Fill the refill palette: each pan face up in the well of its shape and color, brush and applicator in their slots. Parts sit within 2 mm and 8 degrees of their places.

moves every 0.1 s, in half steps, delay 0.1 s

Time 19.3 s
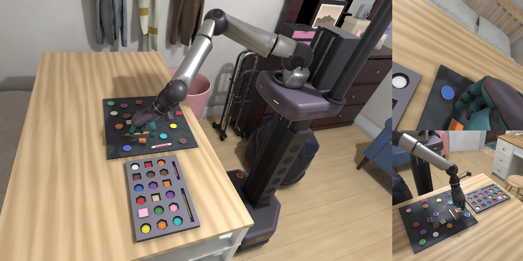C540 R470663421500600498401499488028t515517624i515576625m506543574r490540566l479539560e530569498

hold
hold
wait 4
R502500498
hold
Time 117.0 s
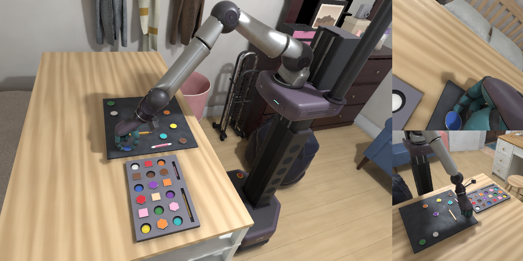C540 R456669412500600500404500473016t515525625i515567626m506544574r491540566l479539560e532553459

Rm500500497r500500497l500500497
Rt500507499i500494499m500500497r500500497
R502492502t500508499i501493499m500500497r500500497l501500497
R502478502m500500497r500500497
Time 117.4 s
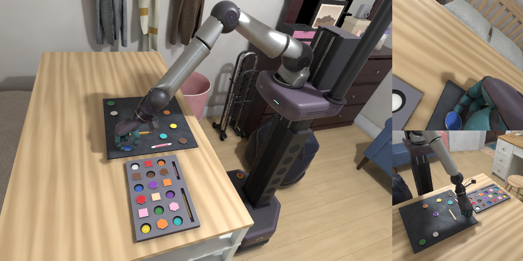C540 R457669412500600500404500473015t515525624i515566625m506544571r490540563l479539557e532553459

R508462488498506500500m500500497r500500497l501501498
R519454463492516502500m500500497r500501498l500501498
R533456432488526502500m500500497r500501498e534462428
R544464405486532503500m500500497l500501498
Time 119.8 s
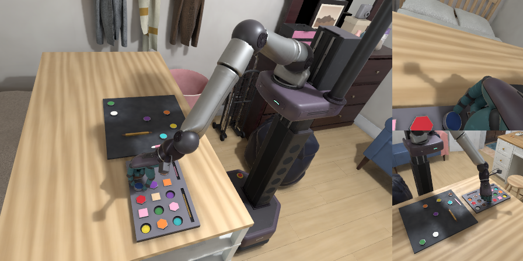C540 R475667369490598481403495525016t515525625i515566626m506545564r490541558l478541552e547556424

hold
hold
Rt501505499i501494499r500501500
Rt500502500i500498500
R502498502502500500500t500499500i500501500r500499500
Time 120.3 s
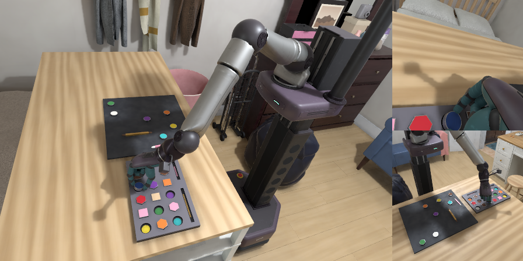C540 R475667369490598482403495525016t515525625i515567626m506545564r490542558l478541552e547556424

R502496502t500497500i500503500r500499500
R502488502t500495500i500505500
R502478508502500500500t500489499i500511499m500500502r500500503l500498502
R506470531504498497500t500493499i500508499m500500506r500499504l500498503e505466513
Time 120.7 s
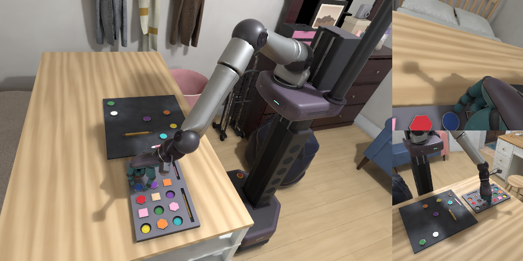C540 R476667369490598482403495525021t515522625i515570626m506545565r490541558l478541552e547556424

R512468559505496497500t500497500m500500506l501498503
R518470590507494496500m500500505r500500502l501499503
R522476610507494496500m500499504r500500502
R525482621509494496500r500500502l500500502
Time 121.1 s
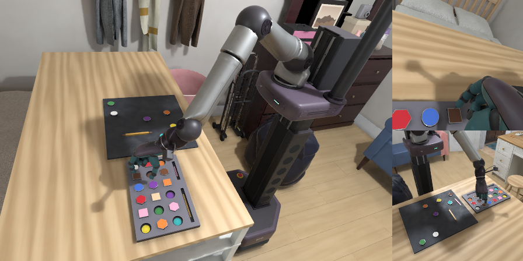C540 R478662380492599486403495522031t515516624i515578625m506545572r490540562l479539556e548548427

R528488625509494496500r500500502l500500502
R528494627509492496500m500500501r500500502
R528498627509492494500r500500502l500500501
R528502627509492494500l500501501
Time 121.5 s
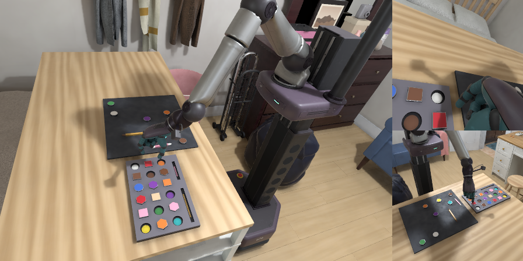C540 R482660401494599491402496518030t515516625i515578625m506544574r490540565l479538559e550537435

R528504625509494494500
R528510625507494496500
R527516621507494496500
R523520601507494496500
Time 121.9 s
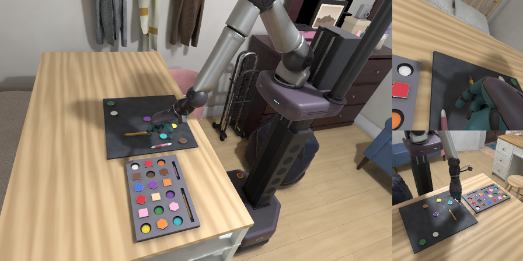C540 R486661422497600496401498514030t515516625i515578625m506544574r490540566l478539559e550531443

R517520574509494494500
R511514543
R506506519504496497500
hold
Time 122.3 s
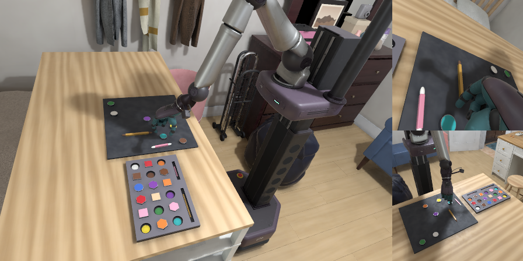C540 R489664434500600500401500510030t515516625i515578625m506544574r490540566l478539559e547531450

hold
hold
R500514502t500505500i500495500
R500528502
R500530502t500505500i500496500
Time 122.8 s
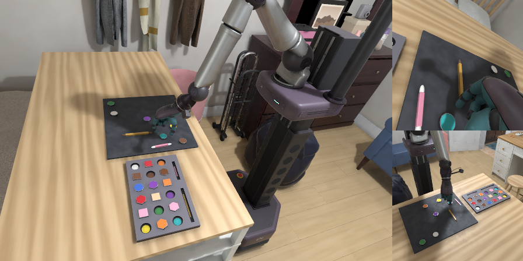C540 R489665435500600500400500510029t515517625i515577625m506544574r490540566l478539559e547531450

R500520502t500505500i500496500
Rt500505500i500496500
Rt500505500i500496500
R502500502t500505500i500496500
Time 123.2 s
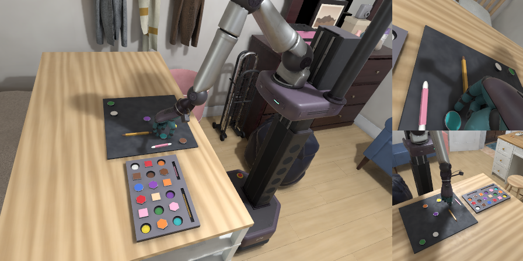C540 R489669435500600500400500510019t515523625i515571625m506544574r490540566l478539559e544535451

Rt500505500i500496500
Rt500502499i500499500
Rt500506498i500495499m500500498r500500498l501500499
Rm500500497r500500497l501500497
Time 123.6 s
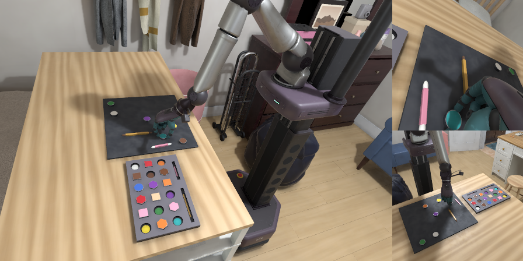C540 R489669435500600500400500510015t515526625i515570626m506544574r490540566l478539559e544535451

Ri500494499m500500497r500500497
R500492502t500507499i501493499m500500497r500500497l500500498
R500478502m500500497r500500497l500500498
R505466487498500502500t501507499m500500497r500500497l500500498
